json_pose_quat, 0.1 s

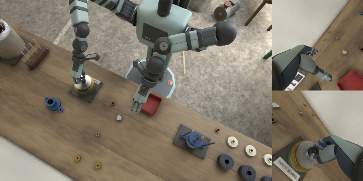R 518 -241 117, 0 1 -100, 100 8 0, 21, tips 16 23 104, 21 57 105, 4 58 105, -8 35 49. L 519 104 244, 0 0 -100, -100 0 0, 81, tips 13 10 103, 18 -89 104, 3 -89 105, -11 -90 102. Base. Camera 765 198 994, -35 -16 -92, -47 88 3
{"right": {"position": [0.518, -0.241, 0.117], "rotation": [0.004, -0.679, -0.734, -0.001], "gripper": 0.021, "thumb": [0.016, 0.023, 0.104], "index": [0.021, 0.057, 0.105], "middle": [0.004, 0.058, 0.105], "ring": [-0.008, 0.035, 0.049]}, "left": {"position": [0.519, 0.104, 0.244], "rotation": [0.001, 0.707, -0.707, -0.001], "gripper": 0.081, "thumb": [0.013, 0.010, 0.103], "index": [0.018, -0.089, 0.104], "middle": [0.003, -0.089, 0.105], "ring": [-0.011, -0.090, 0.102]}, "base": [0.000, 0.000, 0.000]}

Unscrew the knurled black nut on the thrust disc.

{"right": {"position": [0.519, -0.243, 0.118], "rotation": [0.001, -0.470, -0.883, -0.005], "gripper": 0.008, "thumb": [0.012, 0.028, 0.103], "index": [0.019, 0.053, 0.104], "middle": [0.005, 0.054, 0.104], "ring": [-0.008, 0.035, 0.047]}, "left": {"position": [0.519, 0.103, 0.244]}, "base": [0.000, 0.000, -0.001]}
